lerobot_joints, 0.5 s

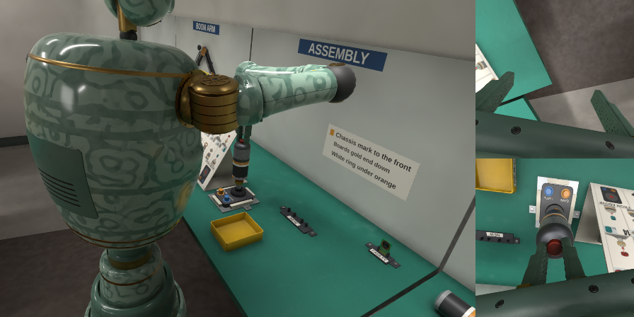R joints 105 39 -101 121 123 -98 121, 386 -140 240, 0 0 -100, 18 98 0, 21. L joints 71 77 -74 112 114 -103 92, 401 400 180, 0 1 -100, -42 91 1, 110. Torso joints 370. Base. Camera -451 -568 623, 80 42 -44, 50 -86 8
{"right_j1.pos": 105.0, "right_j2.pos": 39.4, "right_j3.pos": -101.3, "right_j4.pos": 121.3, "right_j5.pos": 123.4, "right_j6.pos": -98.1, "right_j7.pos": 121.1, "right_grip.pos": 19, "left_j1.pos": 71.5, "left_j2.pos": 76.6, "left_j3.pos": -74.0, "left_j4.pos": 111.8, "left_j5.pos": 114.2, "left_j6.pos": -103.1, "left_j7.pos": 91.6, "left_grip.pos": 100, "t1.pos": 370.0, "forward.pos": 0.0, "left.pos": 0.0, "turn_left.pos": 0.0}

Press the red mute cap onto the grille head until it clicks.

{"right_j1.pos": 105.0, "right_j2.pos": 39.4, "right_j3.pos": -101.3, "right_j4.pos": 121.3, "right_j5.pos": 123.4, "right_j6.pos": -98.1, "right_j7.pos": 121.1, "right_grip.pos": 36, "left_j1.pos": 71.5, "left_j2.pos": 76.6, "left_j3.pos": -74.0, "left_j4.pos": 111.8, "left_j5.pos": 114.1, "left_j6.pos": -103.1, "left_j7.pos": 91.6, "left_grip.pos": 100, "t1.pos": 370.1, "forward.pos": 0.0, "left.pos": 0.1, "turn_left.pos": 0.0}
